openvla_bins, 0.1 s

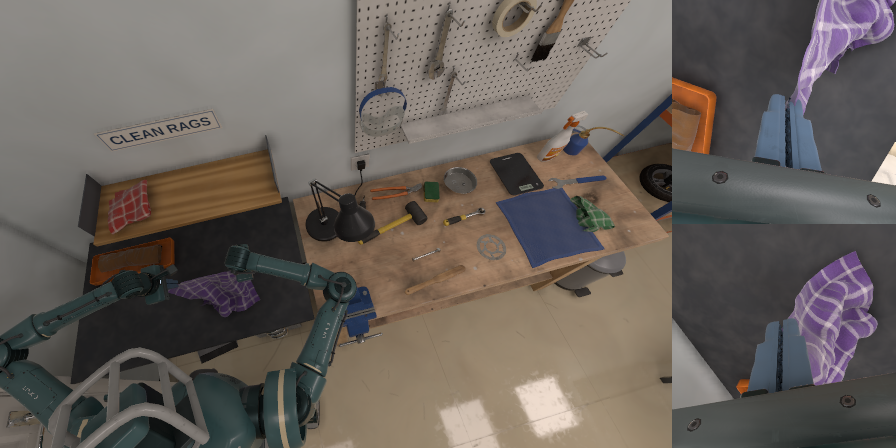R -307 147 1075, -16 24 96, 21 95 -21, 2. L -548 204 1056, 8 19 98, 29 94 -20, 2. Base. Camera 1218, -4 -47 -88

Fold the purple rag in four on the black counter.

127 125 135 130 128 129 0 127 125 135 130 127 128 0 128 128 128
